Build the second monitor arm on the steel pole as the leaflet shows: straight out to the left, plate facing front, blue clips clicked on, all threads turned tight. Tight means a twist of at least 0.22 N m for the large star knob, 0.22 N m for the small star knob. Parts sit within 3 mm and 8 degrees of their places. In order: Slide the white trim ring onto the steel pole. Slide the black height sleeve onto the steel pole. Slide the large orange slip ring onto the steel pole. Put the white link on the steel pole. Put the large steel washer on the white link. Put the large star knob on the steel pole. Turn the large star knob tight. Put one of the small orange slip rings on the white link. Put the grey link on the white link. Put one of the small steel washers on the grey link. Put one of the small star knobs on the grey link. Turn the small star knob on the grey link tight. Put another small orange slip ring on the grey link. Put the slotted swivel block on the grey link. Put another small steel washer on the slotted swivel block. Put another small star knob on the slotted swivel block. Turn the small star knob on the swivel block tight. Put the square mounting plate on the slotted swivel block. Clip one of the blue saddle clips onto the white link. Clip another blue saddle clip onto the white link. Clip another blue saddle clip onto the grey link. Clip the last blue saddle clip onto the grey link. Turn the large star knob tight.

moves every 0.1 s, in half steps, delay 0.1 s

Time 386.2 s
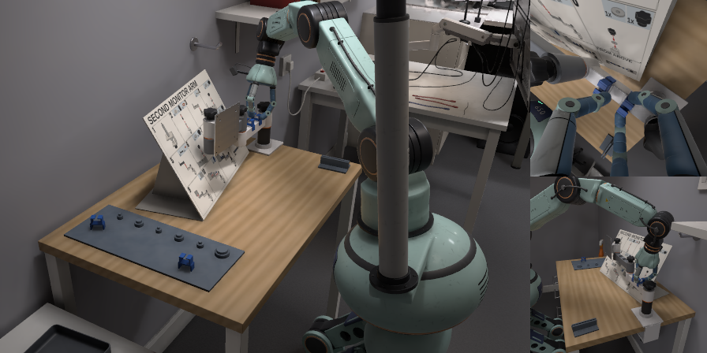C529 R498651626485593467540536584030t500479646i519515648m481514649e537570569

Ri487499495
Ri487498495m512499495
Ri487497494m513498494
Rm513497494
Ri487496494
Rm513497493
Ri488496494m513496493
Ri488495494
Rm513496494
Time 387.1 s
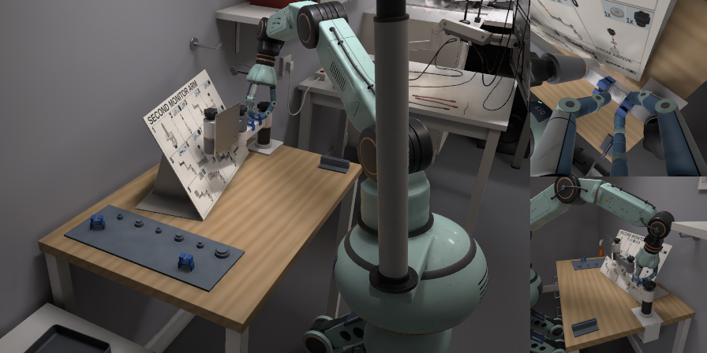C529 R498652626485593467540536584029t500479646i519513647m481513647e537570569

hold
Ri487495494m514496494
Rm514495494
R502494501
Ri487495493
hold
R500500500i487495493m514495493
R500506500t500493500i493498494m509498494
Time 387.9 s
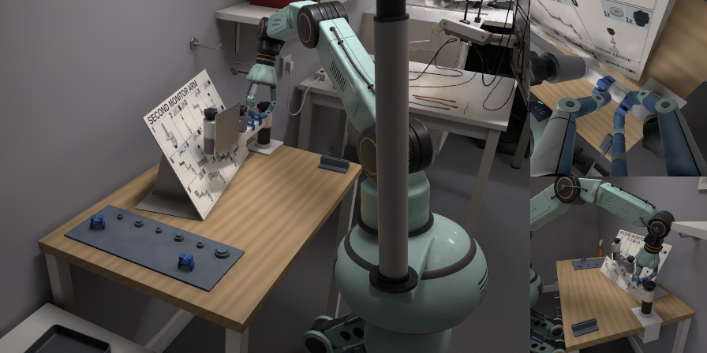C529 R498651627485593467540536584028t500479646i519511647m481512647e537570569

Ri494499495m508499495
R500502500i495500496m506500496
Ri495501497m505501497
Ri496501498m505501498
Ri497501499m504501499
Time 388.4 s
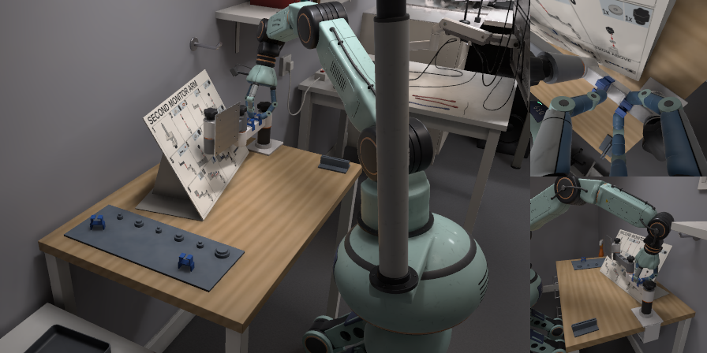C529 R498652627485593467540536584033t500472646i520511644m480512644e537570569

Ri498502499m503502499
Ri498502500m503502500
Ri499502500m502502500
R500496500t500499500i501503501m500503500
R497474497500498500500i501503502m499503501
R491450489i502503502m499503501
R476432470502494501500i503501501m498502501
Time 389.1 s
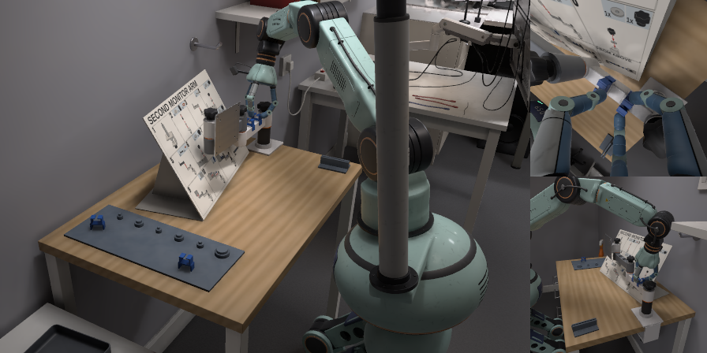C529 R498650626485593467540536585037t500471646i521515645m479514645e537569569

R461424451504492501500i503499501m497500501
R448428436504492499500m497499501
R442440428502492499500
R439450423502492499500m498499500
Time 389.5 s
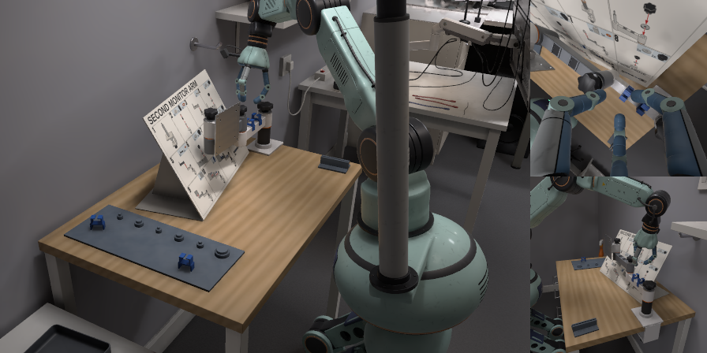C529 R490634617486594469535533587041t500471646i524515647m477515646e535558559

R437458418502492501500
R437468418502492501500
R434474413502490499500
R435478412504492499500
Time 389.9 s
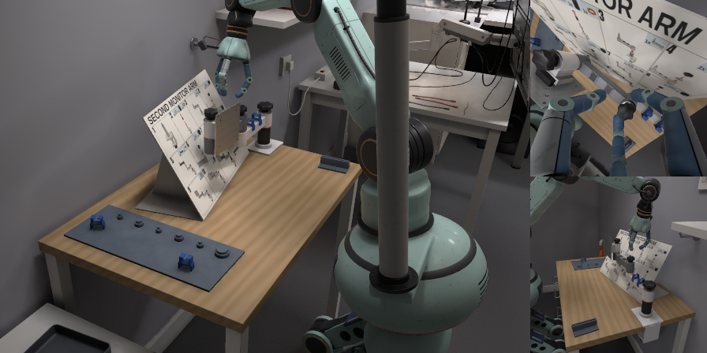C529 R476625599488595471530531590042t500471646i525515647m475514646e531550547

R435482412504492501500
R437484410502492501500
R439486411502492501500
R440482409502492501500
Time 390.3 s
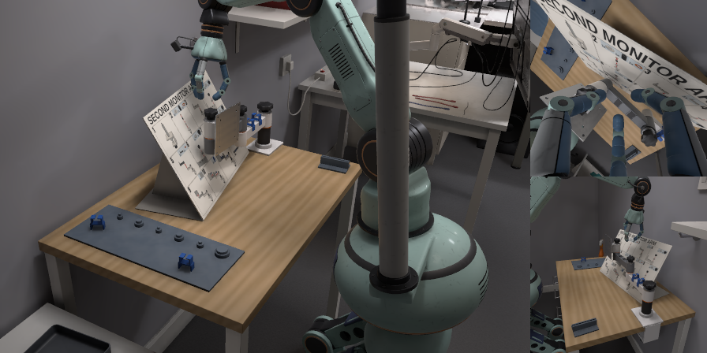C529 R461621577491596474523528593042t500471646i525515647m475514646e527544533

R442480408502490501500
R442476408502490499500
R443476410502492499500
R444480408502492501500
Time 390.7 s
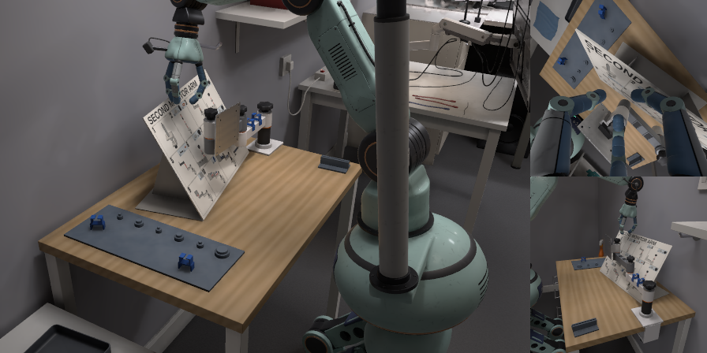C529 R450617559493597475518526595042t500471646i525515647m475514646e524542527

R444488408502492501500
R440504409502492501500
R438524415502492501500
R439546423502492501500
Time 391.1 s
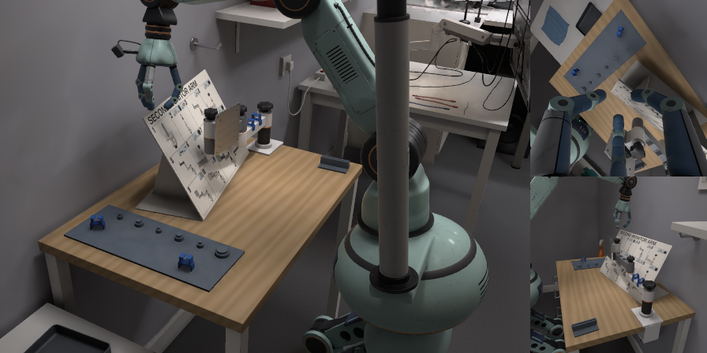C529 R437614539495597477512523596042t500471646i525515647m475514646e519543520

R441564432502492501500
R443576445502492499500
R447584455502490499500
R449592460502490501500
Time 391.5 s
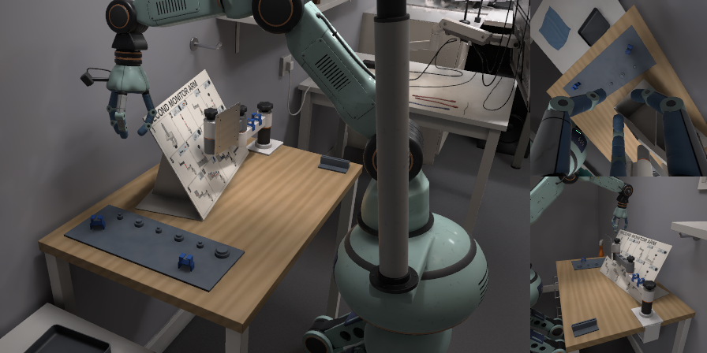C529 R424627525497598479506521598042t500471646i525515647m475514646e508551516

R455594463502492501500
R455596468504492501500
R454594472504492501500
R459594475502492501500
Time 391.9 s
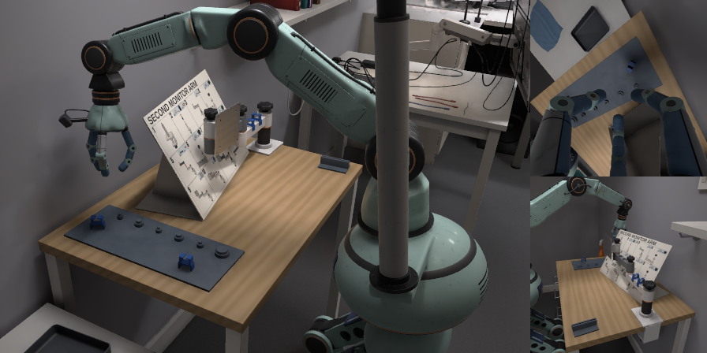C529 R413648516500598481499519598042t500471646i525515647m475514646e496565513

R463590478502492501500
R474572484502494501500
R484554491
R493536496
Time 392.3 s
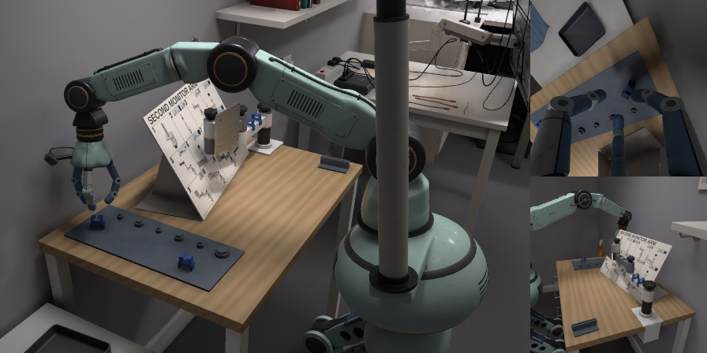C529 R406667511502598483494517598042t500471646i525515647m475514646e487580511

R498522499
R500510500
hold
hold
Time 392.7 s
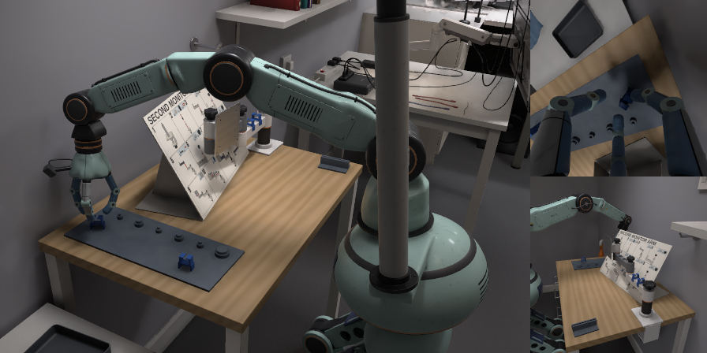C529 R405672511501598483494517598042t500471646i525515647m475514646e486584511

hold
hold
R500508500500498500500
R502518501502496501500
R502522501
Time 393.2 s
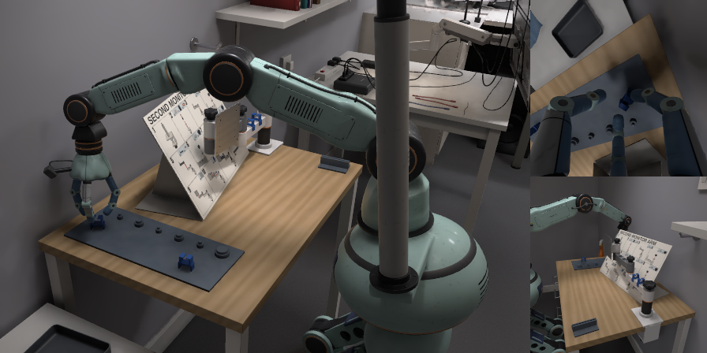C529 R405673511501599483493517598042t500471646i525515647m475514646e486584511

R502520501500500500500
R500516500
R500512500
hold
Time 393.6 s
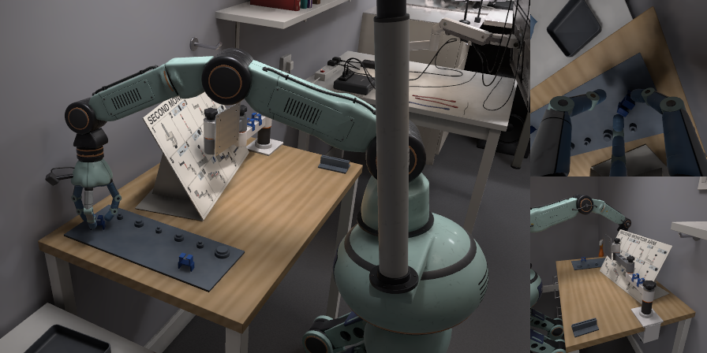C529 R405678511501599483492517598042t500471646i525515647m475514646e485586511

R500502500
Rt500504500i495497500m504498500
hold
Rt500504500i495497500m504498500
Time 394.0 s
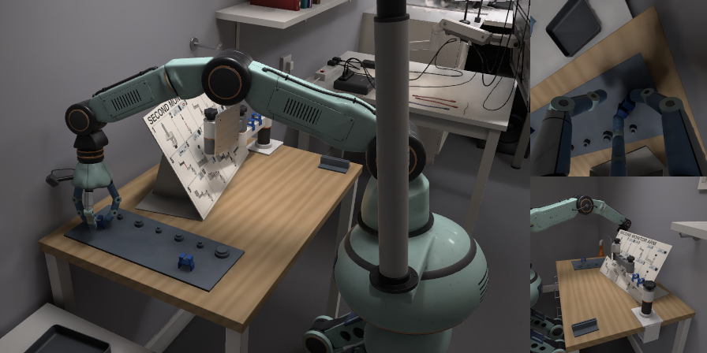C529 R405678511501599483492517598036t500474646i522513647m477513646e485586511

Rt500504500m504498500
Rt500502499i497498498m503499499
Rt500504498i493496496m506497497
Rt500505498i490495496m509495496
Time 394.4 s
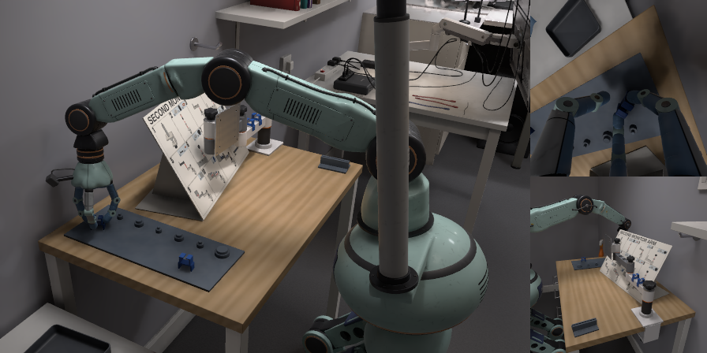C529 R405678511501599483492517598030t500477646i520511646m479512646e485586511

Ri490496496
hold
hold
hold
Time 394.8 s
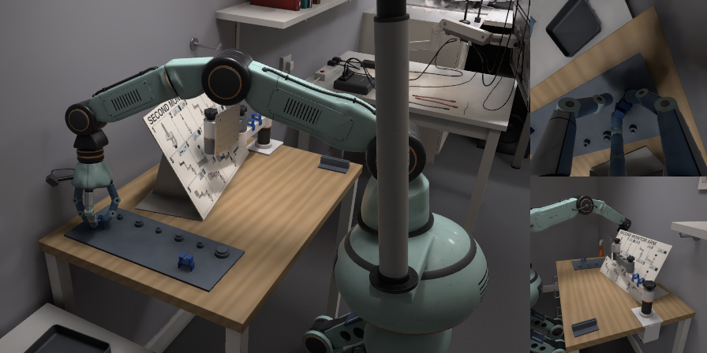C529 R405678511501599483492517598025t500482644i519508646m479508646e485586511

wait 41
R501478504t500504498i486495494m514496494
R503456511500502500500t500506497i483493492m516494493
R506436529499506502500
R512424545499508502500t500502499i484496492m516496493
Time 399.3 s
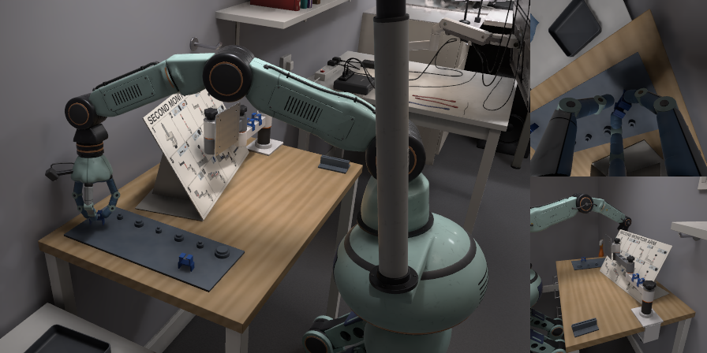C529 R405672513501599483493517598021t500486642i519505645m479506645e487581512

R516412559499510502500t500499500i485498493m515498494
R519410562501510502500t500498501i487499494m513499495
R519412562501512502500t500497501i488500495
R521414563499512502500t500498501
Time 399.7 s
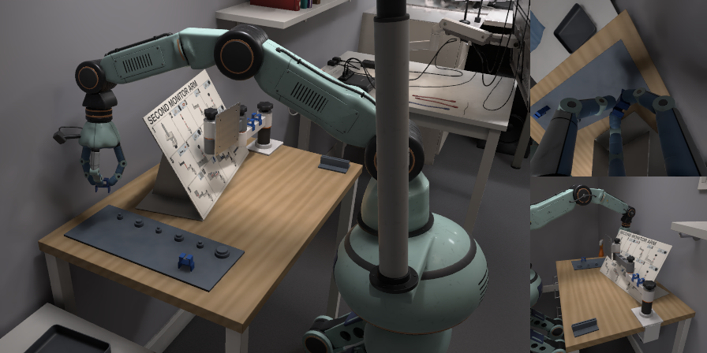C529 R408655524497599483499517599020t500486642i519504645m479506645e492572516

R523412563499510502500i487499495
R525412564501510502500t500502500i485498494m514498494
R529414563501512502500i484498493m515497494
R534416562501512502500t500502499m515498494
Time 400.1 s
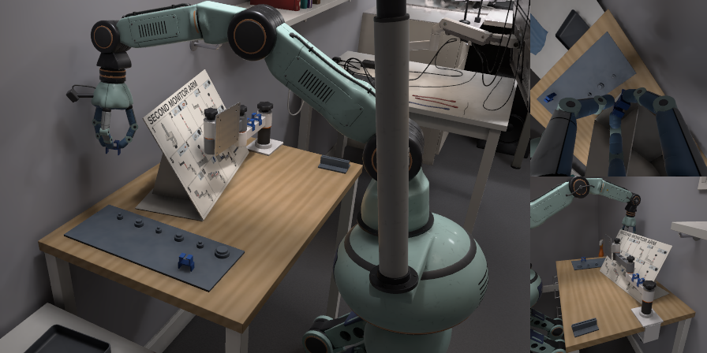C529 R414633539493598484508516598021t500486642i519504645m479506645e501562523

R540420562501510502500t500499500i486499494m514498495
R548424562501510502500i487500496m512499496
R559432560499512502500t500498501i488500496m511500496
R570442559499512502500
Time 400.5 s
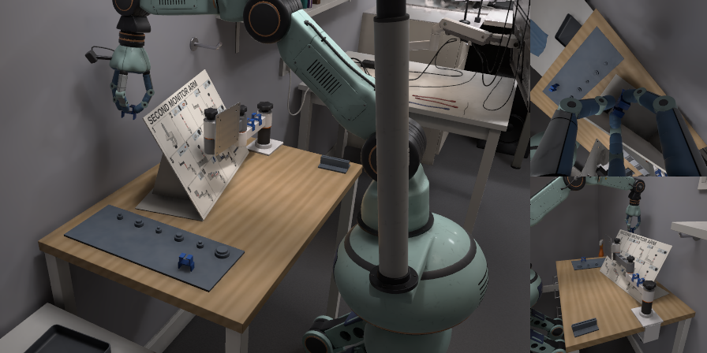C529 R423616553489598485516516597021t500486642i519505645m479506645e510553526

R581458558501512502500m511499496
R588476555501510502500
R591504552501510502500t500499500m510499496
R589528552501512502500
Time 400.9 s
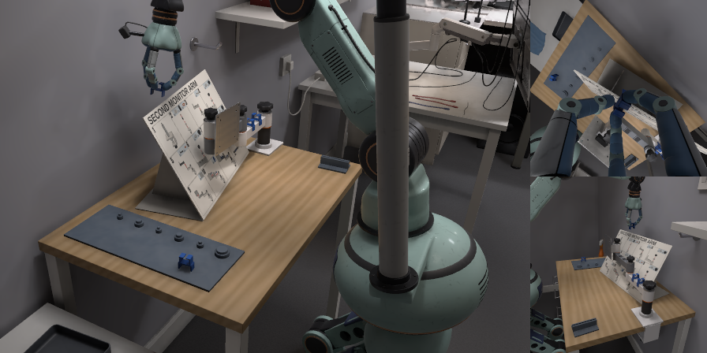C529 R439609564486598486523517596021t500485643i518505645m480506645e521544527

R589542550502512501500i490499496m510500497
R588548547502510501500t500501500i488499495m511499496
R585552544501510502500t500502499i487498494m512498495
R585554544501512502500m513497495
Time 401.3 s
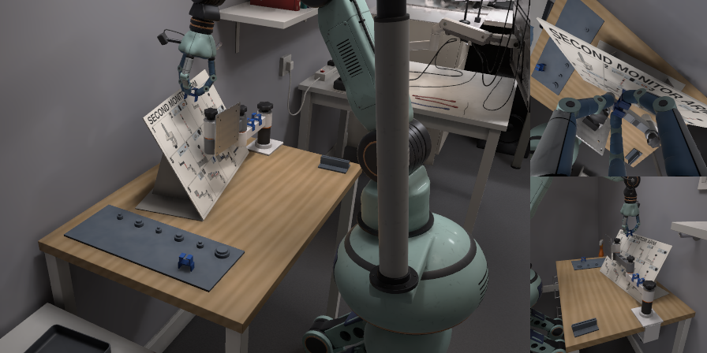C529 R458617575483598488531517594021t500484643i518505645m480507645e532537526

R582552541502512501500m513498495
R576554537504510501500
R557546527504508501500m513498495
R537536517
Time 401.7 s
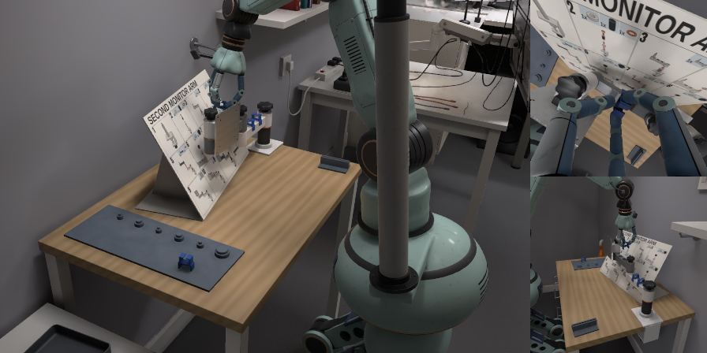C529 R476629584479597491538516591020t500486642i518505645m480506645e539535527

R516528509500502500500i487498494
R503520503
R500512500
Rt500501500
